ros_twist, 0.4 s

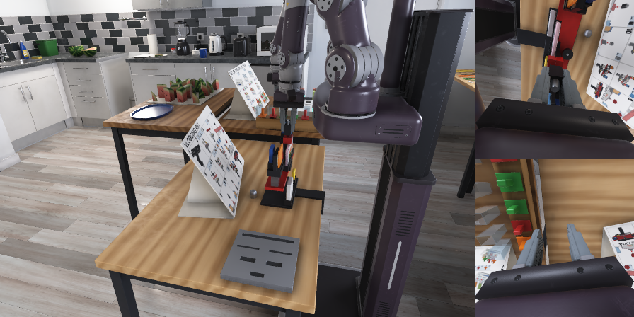R 333 -422 241, 1 1 -100, -14 99 0, 43. L 229 3 256, 0 -1 -100, 100 0 0, 21. Base. Camera 119 974 607, 26 -86 -43, -96 -27 -3

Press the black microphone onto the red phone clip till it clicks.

right_twist: {linear: {x: 0.000, y: 0.000, z: 0.000}, angular: {x: 0.00, y: 0.00, z: 0.00}}
right_gripper: {position: 0.043}
left_twist: {linear: {x: -0.001, y: -0.001, z: -0.023}, angular: {x: 0.00, y: 0.00, z: 0.00}}
left_gripper: {position: 0.000}
cmd_vel: {linear: {x: 0.000, y: 0.000}, angular: {z: 0.000}}
